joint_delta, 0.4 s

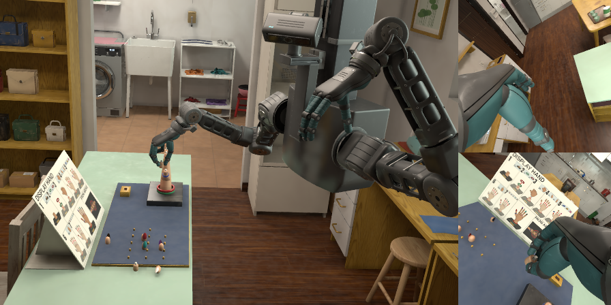R joints -29 41 43 131 50 -79 12, 379 -493 251, 2 0 -100, 98 -18 2, 11, tips 15 33 124, 24 60 125, 7 58 126, -10 42 59. L joints 127 80 -63 110 100 -115 32, 338 408 672, 0 0 -100, -100 0 0, 96, tips 15 12 123, 21 -106 124, 4 -106 125, -13 -107 122. Torso joints 419. Base. Camera 980 1189 980, -44 -83 -35, -89 45 7

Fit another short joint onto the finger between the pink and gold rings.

R479482660434559449423489t500504499i500497499m500497499r500500500 B500500500
